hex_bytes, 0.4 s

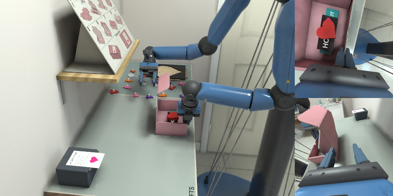R 4 567 1247, -7 38 -92, -100 0 8, 56. L 179 659 1031, 3 91 42, 100 1 -7, 7. Base. Camera 704, 0 47 88, 100 -1 0

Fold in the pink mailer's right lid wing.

81C6338517DD8187F6688800800800800800800FFF800800800
